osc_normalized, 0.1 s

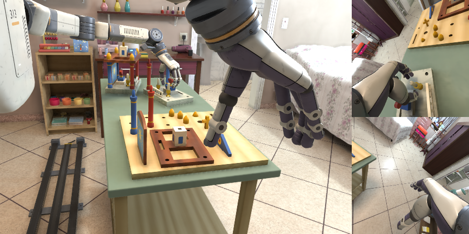R 484 -419 287, 0 0 -100, 100 0 0, 96, tips 15 -12 123, 21 106 124, 4 106 125, -13 107 122, -28 104 102. L 608 525 89, -1 4 -100, -71 71 3, 44, tips 15 -17 124, 24 -77 126, 7 -77 126, -10 -41 65, -21 -39 59. Base. Camera 294 -704 439, 26 89 -38, 96 -26 5

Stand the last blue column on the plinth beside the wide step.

[0.000, 0.000, 0.000, 0.000, 0.000, 0.000, -1.00, 0.000, 0.000, 0.000, 0.000, 0.000, 0.000, 0.000, 0.000, 0.000, 0.000, 0.000, 0.000, 0.000, 0.000, 0.000, 0.002, -0.003, 0.016, 0.000, 0.000, 0.000, 0.07, 0.000, 0.000, 0.000, 0.000, 0.000, 0.000, 0.000, 0.000, 0.000, 0.000, 0.000, 0.000, 0.000, 0.000, 0.000, 0.000, 0.000, 0.000]
